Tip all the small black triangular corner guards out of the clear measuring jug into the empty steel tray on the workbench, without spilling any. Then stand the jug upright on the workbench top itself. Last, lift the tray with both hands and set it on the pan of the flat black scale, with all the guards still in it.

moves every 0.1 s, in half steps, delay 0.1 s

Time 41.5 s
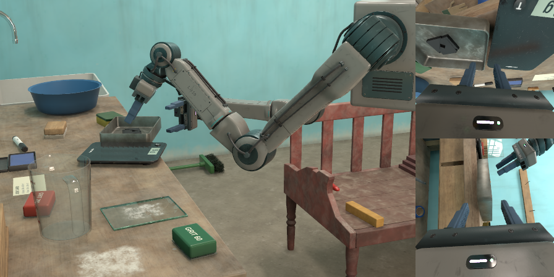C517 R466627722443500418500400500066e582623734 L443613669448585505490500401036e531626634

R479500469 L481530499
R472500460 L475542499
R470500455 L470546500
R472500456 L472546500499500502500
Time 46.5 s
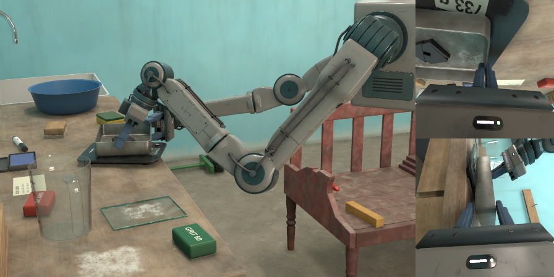C517 R454623677459500409500400500050e565603717 L439621632448585496508500400002e530629598

R509496505 L499496496499502502500
R510496512 L495496490500504500500
R518498526 L487496478500508500500
R524498539 L480496467500512500500
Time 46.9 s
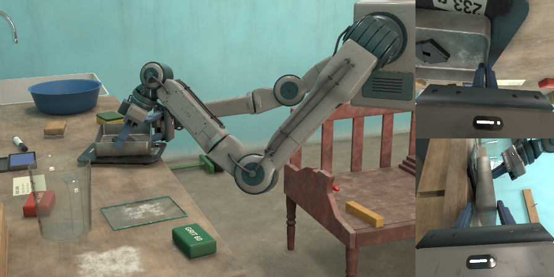C517 R454623677459500409500400500050e565604717 L439621631448585496507500400002e530629597

R537498556 L474494454499516502500
R546496572 L470494449499520502500
R559498588 L470496449499520502500
R566496592 L474496454499518502500
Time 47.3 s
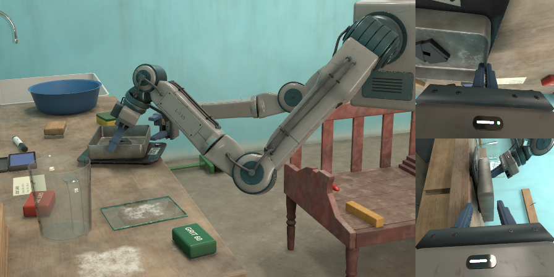C517 R459624686458500409500400500050e572614719 L434621624448585501498500400003e528625586

R568496589 L481496465499512502500
R561496578 L487494476499508502500
R548496560 L494494487
R534496542 L498496493500502500533
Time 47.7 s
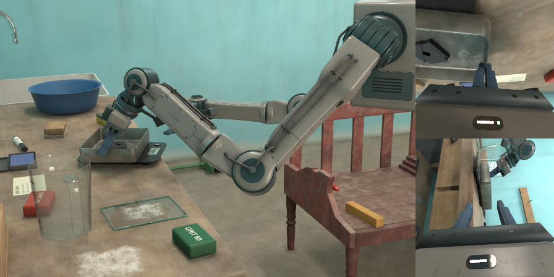C517 R469623700458500409500400500050e579622724 L430621618448585505491500400002e527622580

R521496523
hold
hold
hold
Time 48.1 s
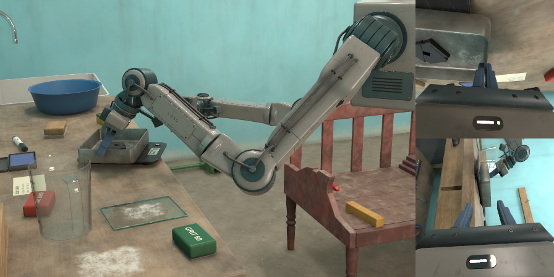C517 R472623704458500409500400500050e581624725 L430621618448585505490500401003e527622579

hold
hold
hold
hold
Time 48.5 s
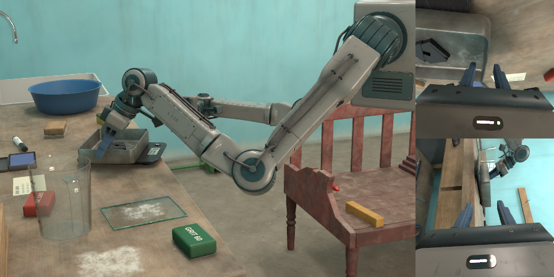C517 R472623704459500409500400500050e581624725 L430621618448585505490500401036e527622579

hold
R504492501 L504490501
R504480501e497478503 L504478501e499482504
R504460501e497458503 L504458501e499464504
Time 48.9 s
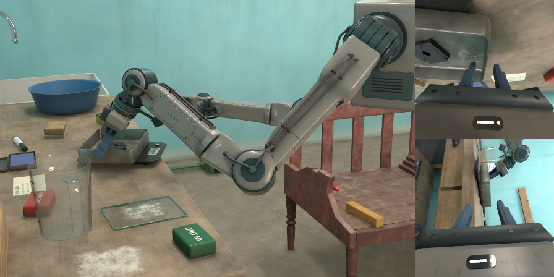C517 R472623704459500409500400500050e581624725 L430621618448585505490500401036e527622579

R502442501e495442502 L502442501e499446504
R504432499e495436502 L504432501e496440505
R504432499e495436502 L504430501e496440505
R502440501e497436503 L502438501e499442504
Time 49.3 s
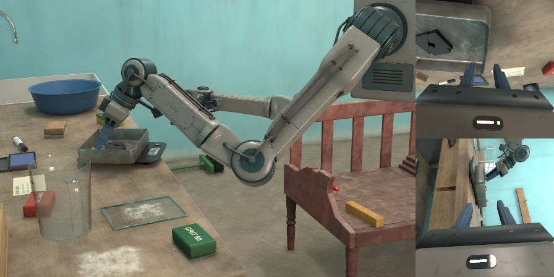C517 R472615704459500409500400500050e581615725 L430613618448585505490500401036e527612580

R502458501e497446503 L502456501e501454503
hold
hold
hold
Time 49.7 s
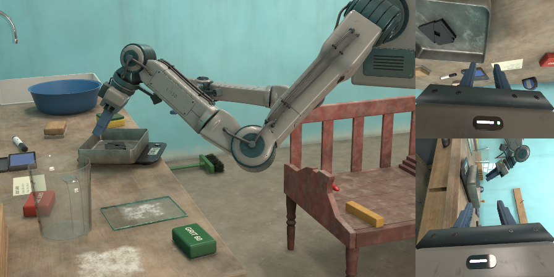C517 R472609704459500409500400500050e581609725 L430606618448585505490500401036e527607580

hold
L502492511498504499540
L504488525496510499540
L505482551493518495540
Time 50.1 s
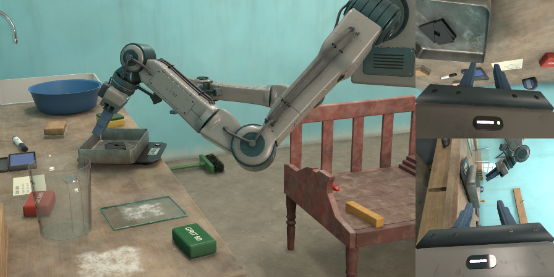C517 R472609704458500409500400500050e581609725 L430606618448585505489499401036e527607581

R504496501 L505478574490526492540
L506472600489534490540
L506468617485540488538
L507464626483544487500
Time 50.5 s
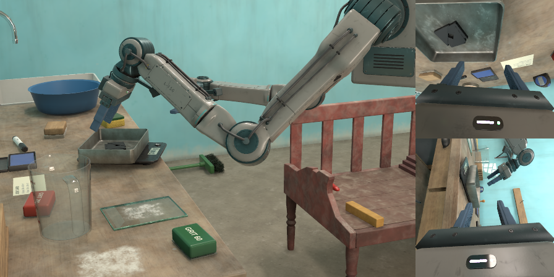C517 R472608704458500409500400500050e581609725 L430604628452587507478496403090e524607590

L508462631483546487500
L508460631483546487500
L509460631483546487500
L508460631483546487500
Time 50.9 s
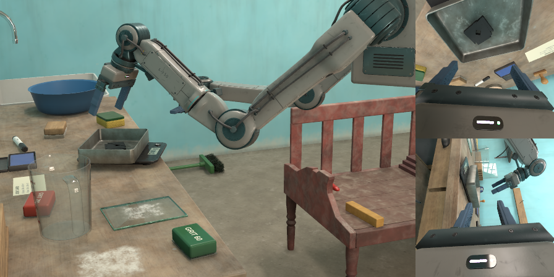C517 R472609704459500409500400500050e581609725 L431599647460591510454490412109e519603612

L508462631484546486500
L508462631482546485500
L508462631481544487500
L509464627483544487500
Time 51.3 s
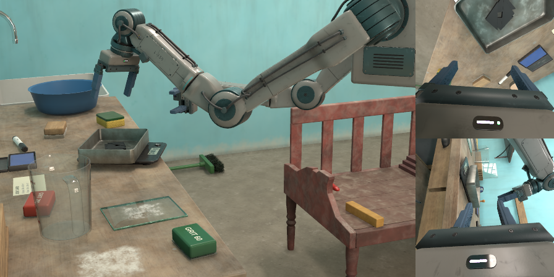C517 R472609704458500409500400500050e581609725 L431593668470595510433487427109e515593632

L509468620483546487500
L511484598483546487500
L513504569483546487500
L516536527483546487500
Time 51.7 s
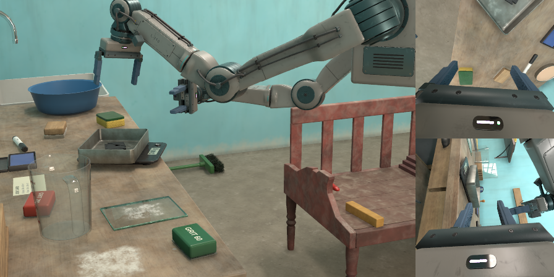C517 R472608704458500409500400500050e581609725 L432589689481598506414487450109e514578650

L516564491484546486500
L518586464484546486500
L519598447484546486500
L519602441483544487500
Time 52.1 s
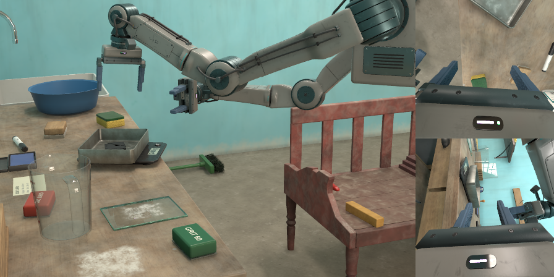C517 R472608704458500409500400500050e581609725 L435599688490599501404490475109e515581649

L520602439483544487500
L519596443485542488500
L517584449487538489500
L513564458488528491500
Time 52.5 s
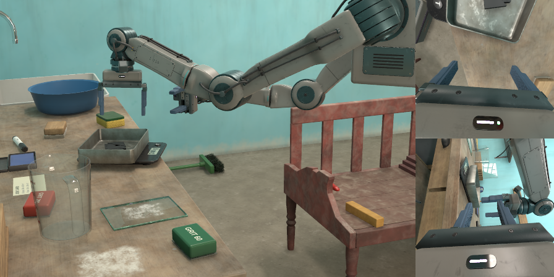C517 R472609704458500409500400500050e581609725 L437615679496600494400496499109e517589644

L511544470491520495500
L508524484
hold
hold
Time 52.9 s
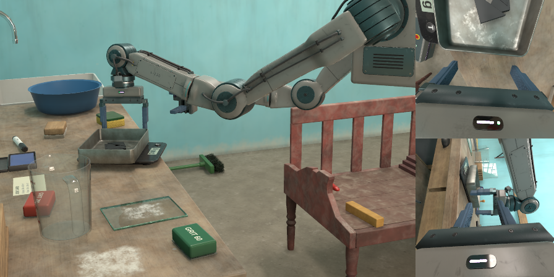C517 R472609704459500409500400500050e581609725 L438623674498600490401499510109e519592642

hold
L503504497
L502512494
L502524490501500498500
L502532484
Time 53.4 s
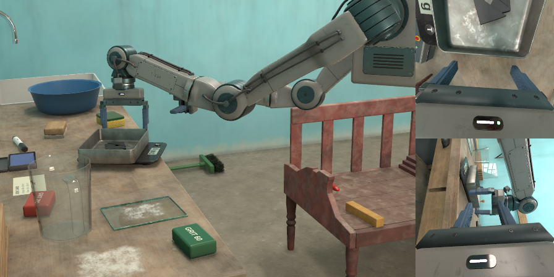C517 R472608704459500409500400500050e581609725 L438624674498599490401499510109e519593642

L501534475
L501530462
L498518446
L495508432
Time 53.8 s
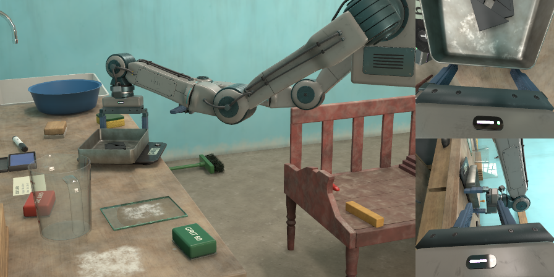C517 R472609704459500409500400500050e581609725 L438630670499600490401500511109e519596637

L494502419
L492500405
L490498398498498499500
R501496496 L489498396498498499500
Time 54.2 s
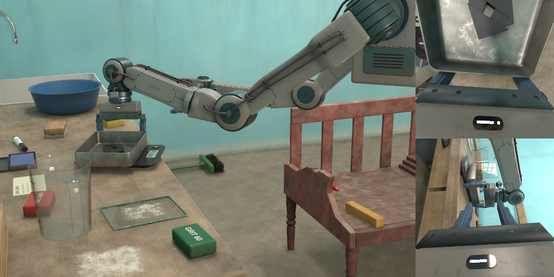C517 R472609705458500409500400500050e581609725 L437631659499600491401500510110e519599629

L485496401497492501500
R504496501 L482496404499484502500
L477496406499474502500
R503498499 L474496403498468499500
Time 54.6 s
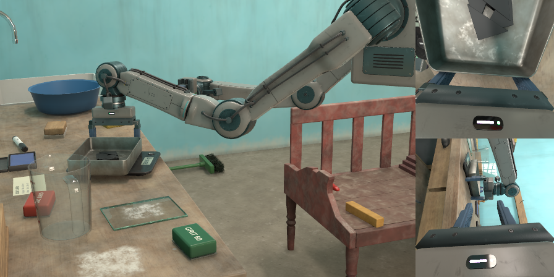C517 R472608704459500409500400500050e581609725 L434631644499600491400500506109e517600619

L474496403498462499500
L478496403498462499500
L484496409498462499500
L489496419498466499500
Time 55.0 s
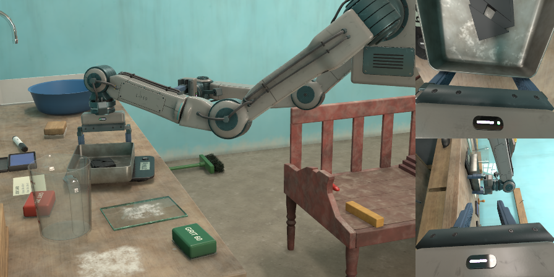C517 R472609704459500409500400500050e581609725 L430631632501600490401500489109e515597612

L493496438499474502500
L498496454497482501500
L500496470
L504496484498494499500
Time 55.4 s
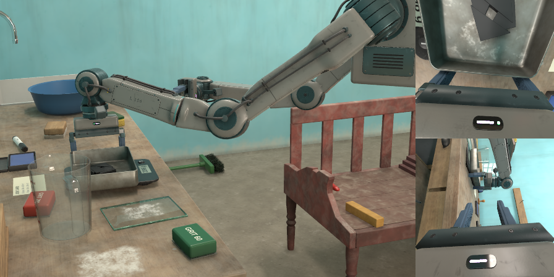C517 R472609704458500409500400500050e581609725 L428631621503600491404500472109e513596605

hold
hold
hold
L505498498
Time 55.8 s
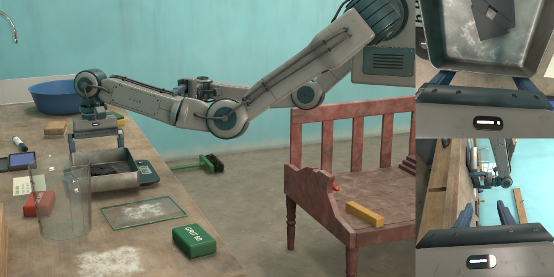C517 R472609704459500409500400500050e581609725 L428631619503600490404500471109e513596605

hold
L504496501
L502494507
L498486518
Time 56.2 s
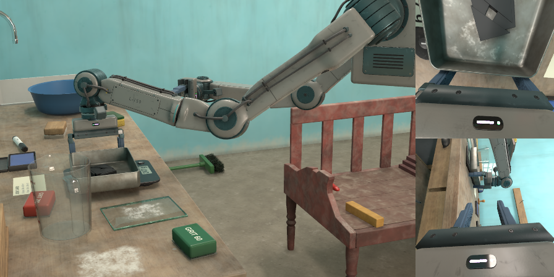C517 R472609704459500409500400500050e581609725 L428631619503599490404500471109e513596604

L494476534
R504496501 L488462551
L484448567
R504496501 L483438570
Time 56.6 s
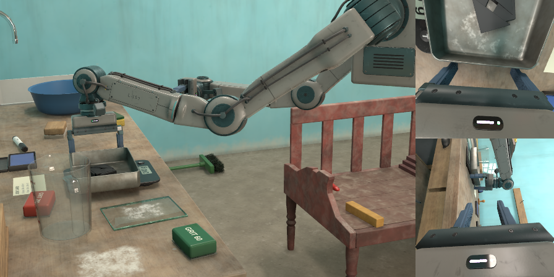C517 R472608704458500409500400500050e581609725 L427628624503599490404500471109e511592610

L483434568
L486440557
L489454543
L495468526
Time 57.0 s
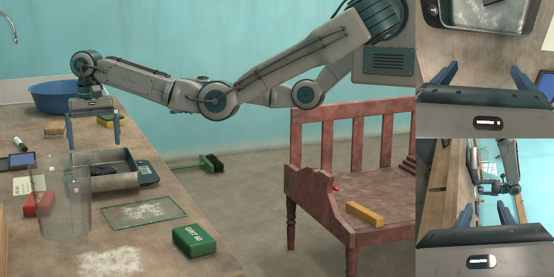C517 R472608704458500409500400500050e581609725 L424620634503599490404500471109e508586617

hold
hold
hold
hold
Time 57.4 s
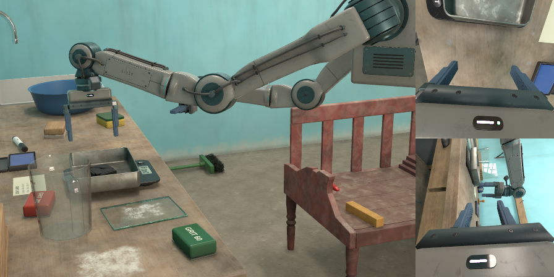C517 R472608704459500409500400500050e581609725 L423616637503599490404500471109e507583620

hold
hold
hold
hold
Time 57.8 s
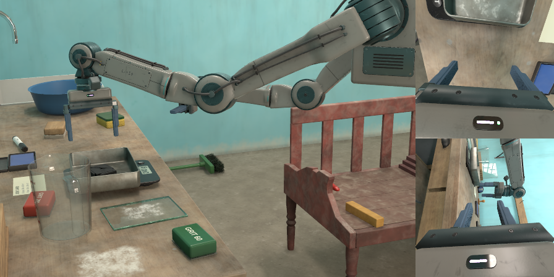C517 R472608704459500409500400500050e581609725 L423616637503599490404500471109e507583620

hold
hold
hold
hold
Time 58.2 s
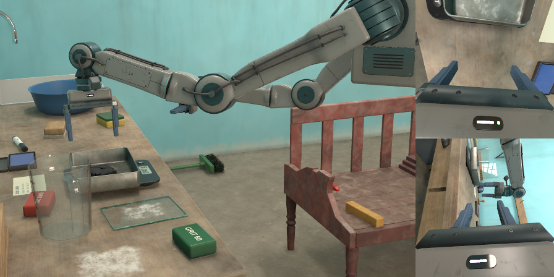C517 R472608704458500409500400500050e581609725 L423616637503599490404500471109e507583620

done
